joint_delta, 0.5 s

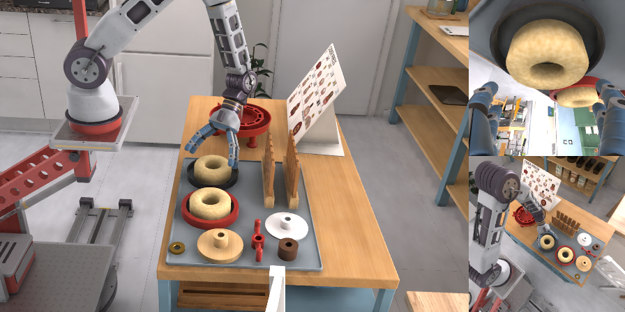R joints -5 40 122 -43 53 70, 606 -107 86, -32 -58 -75, 88 -47 -2, 126, tips 18 -74 146, 18 75 146, -18 75 146, -18 -75 146. Torso joints 503. Base. Camera 645 -1350 859, 2 85 -53, 100 1 5

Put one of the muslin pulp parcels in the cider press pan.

R499517498492493531500t500500500i500500500m500500500r500500500 B500500500
